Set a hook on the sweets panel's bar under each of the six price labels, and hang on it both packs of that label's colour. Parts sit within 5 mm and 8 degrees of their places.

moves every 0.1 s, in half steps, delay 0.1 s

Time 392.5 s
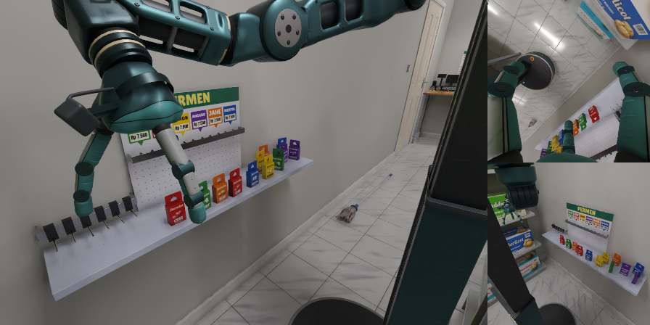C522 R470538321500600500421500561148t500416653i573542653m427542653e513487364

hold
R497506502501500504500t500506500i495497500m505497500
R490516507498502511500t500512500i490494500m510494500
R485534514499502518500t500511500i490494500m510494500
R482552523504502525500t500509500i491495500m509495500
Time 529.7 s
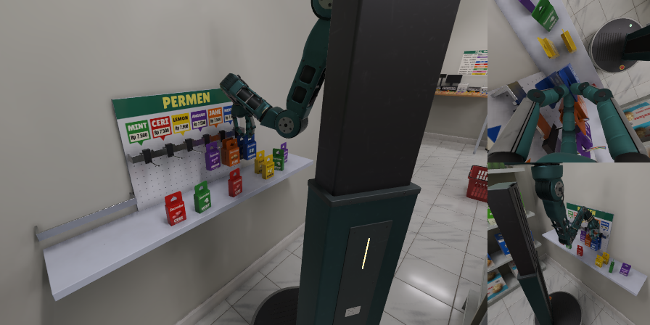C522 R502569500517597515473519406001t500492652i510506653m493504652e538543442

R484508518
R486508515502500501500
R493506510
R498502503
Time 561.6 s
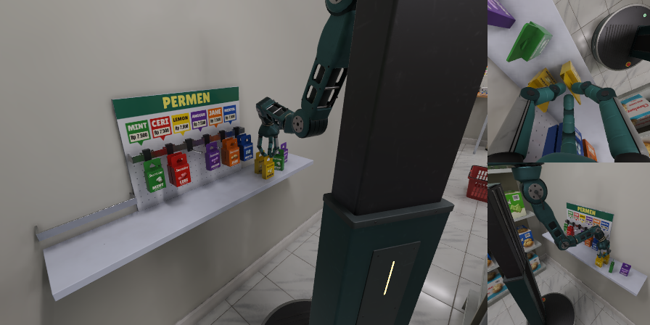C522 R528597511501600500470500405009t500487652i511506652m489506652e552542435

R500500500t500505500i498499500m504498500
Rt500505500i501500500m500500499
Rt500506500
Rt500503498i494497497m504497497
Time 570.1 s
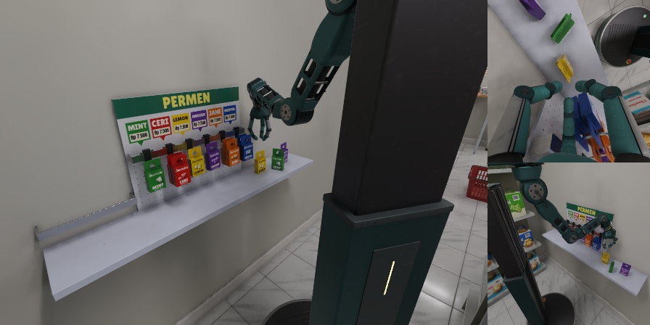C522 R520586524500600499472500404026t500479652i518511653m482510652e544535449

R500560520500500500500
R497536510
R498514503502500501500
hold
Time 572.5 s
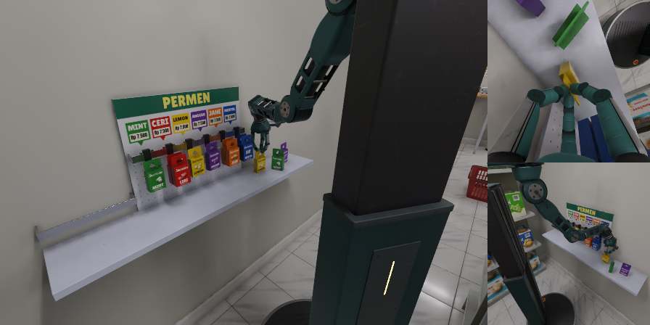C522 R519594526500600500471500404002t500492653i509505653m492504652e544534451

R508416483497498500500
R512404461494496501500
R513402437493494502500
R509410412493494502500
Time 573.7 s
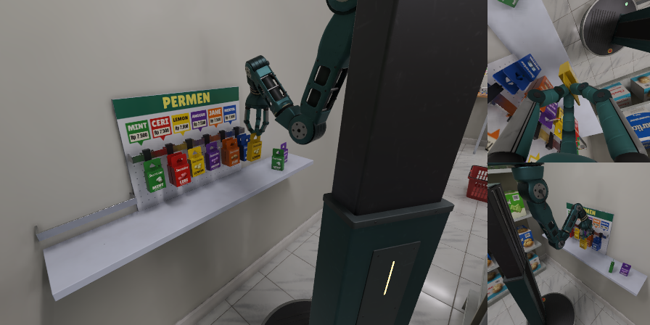C522 R507560471493600498481497402002t500492653i509505653m492504652e548544423

R394520425508500503500
R384522438504504501500
R378522453503508500500
R381518468502510497500i491494495
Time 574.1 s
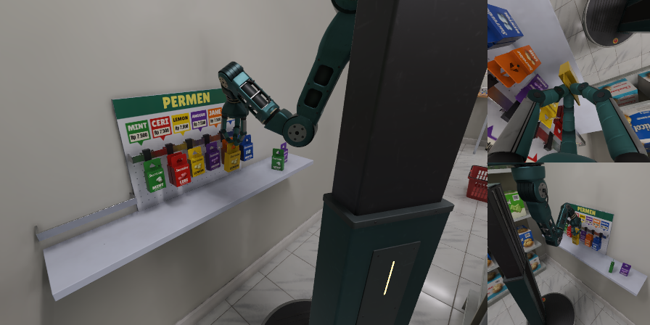C522 R481565457493600503477502403002t500492653i509505653m492504652e537542419

R390514482501510496500
R412510494501508496500
R440508500500506497500
R466504502
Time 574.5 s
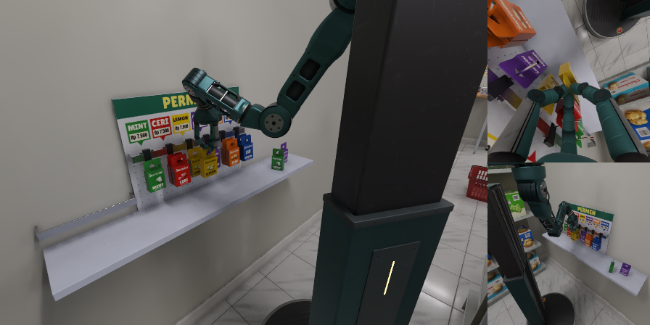C522 R465568455497600504472503404002t500492653i509505653m492504652e521535420

R486500502499502502500
Ri491493495m505498498
R502500501
Ri491493495m505498498
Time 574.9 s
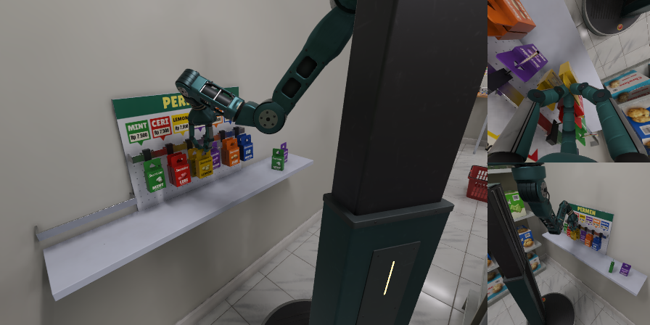C522 R463568456496600504471502404002t500492653i509505653m492504652e520534421

Ri491493495
R499500502i491493495
R493502510497496500500i491493495
R486504519494492498500i491493495
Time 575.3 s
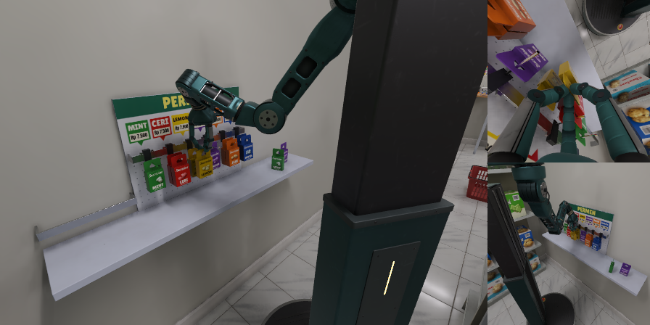C522 R462568456496600503473502404002t500492653i509505654m492504653e519533421

R481504526492494497500i491493495
R478506526495496496500i491493495m505498498
R479508522i491493495m505498498
R482508517500500500500t501504498i491493495
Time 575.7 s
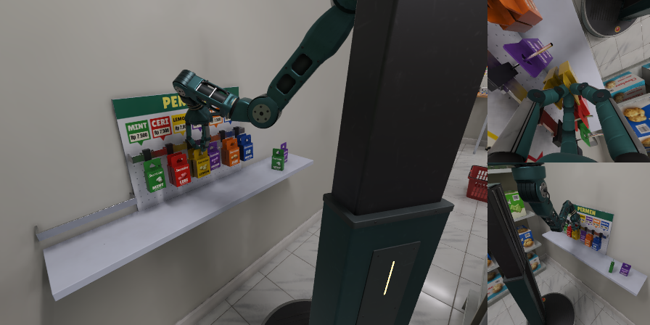C522 R458570461499600499476499403002t500492653i509505654m492504653e515529425

R490504510i491493495
Ri491493495
Ri491493495
Ri491493495
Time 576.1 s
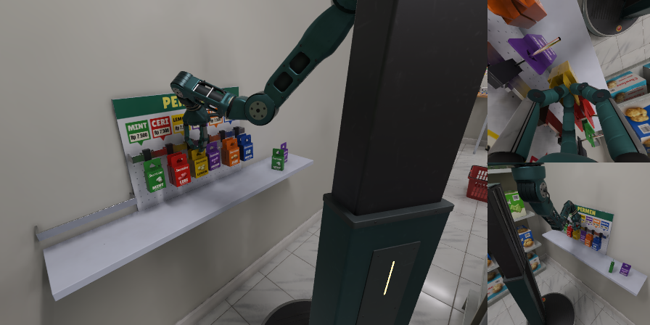C522 R457570463498600499476499403002t500492653i509505654m492504653e514528426

Rt500503498i493495496m503498498
Rt500501500i498498499m501499500
Rt500499500i501500500m499500500
Rt500499500i501501500m499501500
Rt500498500i501501500m498501500
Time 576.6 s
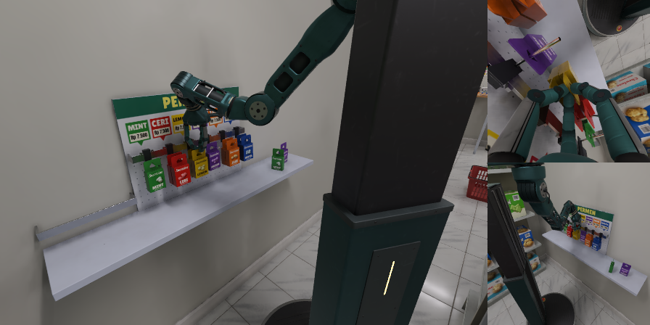C522 R457570463498600499476499403004t500491653i511506654m492505653e514528426

Rt500497500i502501499m497502500
Rt500494500i504502499m494503500
Rt500490500i508504499m489506500
Rt500491500i507504499m491505500
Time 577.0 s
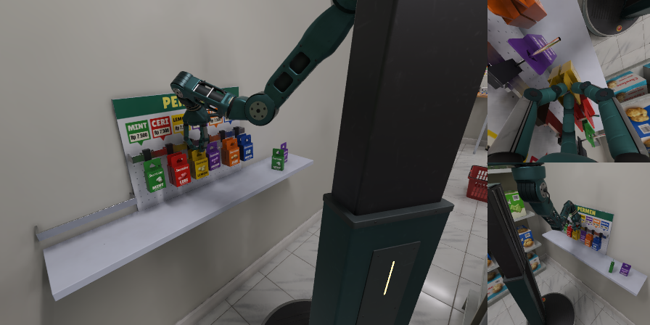C522 R457570463498600499476499403015t500485653i514508653m487508653e514528426

Rm495503500
Ri502501500
hold
R500498500
R501484498
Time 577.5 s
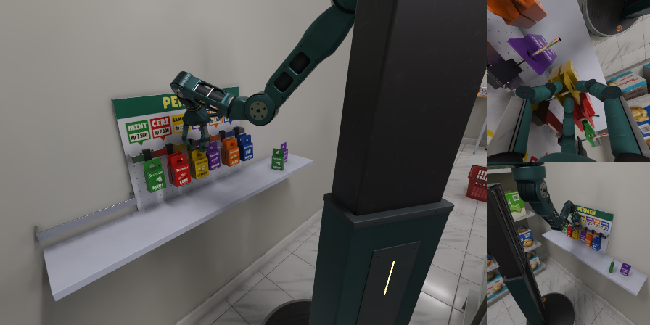C522 R457570463498600499476499403026t500479653i519511653m482511653e514528426

R505470496
R516468495502502501500
R532474497503504502500
R558482506504508505500
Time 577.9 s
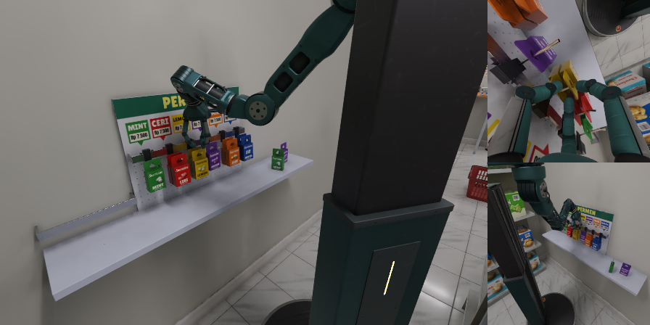C522 R459565462498600500475500403026t500479653i519511653m482511653e516530425

R582490521505514506500
R601498536508518509500
R610504550511522508500
R611510559510528507500
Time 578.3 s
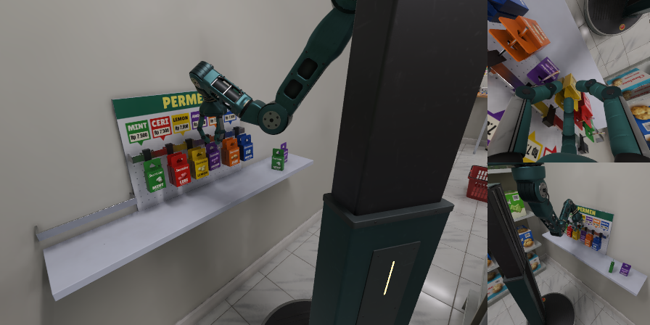C522 R477563467492599506464503407026t500479653i519511653m482511653e531539425

R607514564508532506500
R604514568505538504500
R603514573503542502500
R599518578500546500500
